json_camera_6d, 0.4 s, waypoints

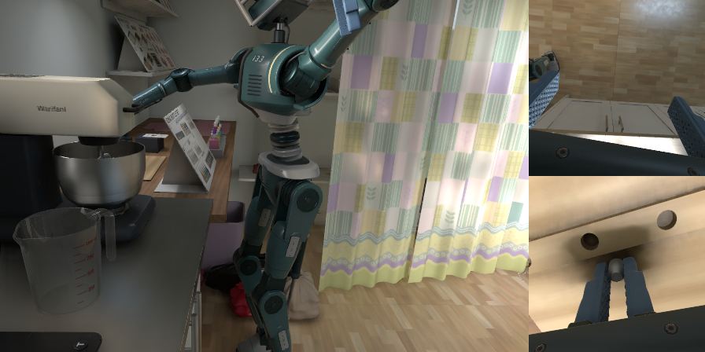R -583 -48 1556, -4 96 29, -2 -29 96, 15. L 151 -267 679, 27 93 26, -8 29 -95, 110. Base. Camera 1321, 5 -95 -30
{"right": {"position": [-0.583, -0.048, 1.556], "rotation": [-0.999, -0.034, -0.034, -0.022, -0.286, 0.958], "gripper": 0.015}, "left": {"position": [0.151, -0.267, 0.679], "rotation": [0.959, -0.237, -0.154, -0.081, 0.292, -0.953], "gripper": 0.110}, "base": [0.000, 0.000, 0.000]}

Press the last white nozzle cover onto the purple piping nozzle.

{"right": {"position": [-0.534, -0.151, 1.674], "rotation": [-0.999, -0.035, -0.034, -0.022, -0.286, 0.958], "gripper": 0.008}, "left": {"position": [0.151, -0.267, 0.679], "rotation": [0.959, -0.236, -0.154, -0.081, 0.291, -0.953], "gripper": 0.110}, "base": [0.000, 0.000, 0.000]}
